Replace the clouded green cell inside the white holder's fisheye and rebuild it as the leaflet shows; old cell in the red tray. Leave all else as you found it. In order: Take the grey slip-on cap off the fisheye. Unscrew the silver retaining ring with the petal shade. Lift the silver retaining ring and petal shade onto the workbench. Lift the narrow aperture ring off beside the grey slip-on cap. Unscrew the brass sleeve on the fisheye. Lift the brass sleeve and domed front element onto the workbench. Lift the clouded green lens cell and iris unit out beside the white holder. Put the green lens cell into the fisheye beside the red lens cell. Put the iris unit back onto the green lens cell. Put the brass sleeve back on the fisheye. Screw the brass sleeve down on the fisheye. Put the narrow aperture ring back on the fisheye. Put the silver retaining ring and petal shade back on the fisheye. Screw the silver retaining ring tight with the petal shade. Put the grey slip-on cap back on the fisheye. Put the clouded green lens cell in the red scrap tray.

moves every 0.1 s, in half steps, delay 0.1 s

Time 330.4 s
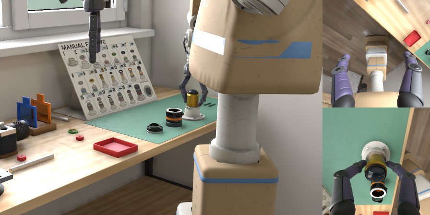C515 R532620716501600500570500429047t500468646i500532647e533497690 L463548546500600500494500600126t500575646i500426647e488468498

R502498499500618500500
R503496498500616500500
R503496498500618500500
R500496497500614500500
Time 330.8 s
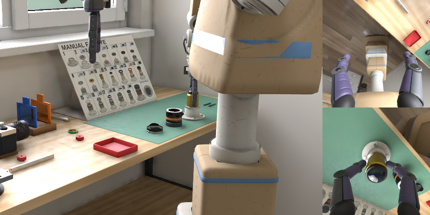C515 R532620716500600500494500400047t500468646i500532647e534497690 L463548546500600500494500600126t500575646i500426647e488468498

R500498497502616499500
R502496499502616499500
R503496498501616502500
R502496499501616502500
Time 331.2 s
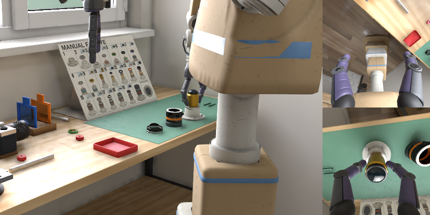C515 R532620716501600500423501437047t500468646i500532647e535497690 L463548546500600500494500600126t500575646i500426647e488468498

R502498499500618500500
R502498499500618500500
R502496499500616500500
R503496498500616500500
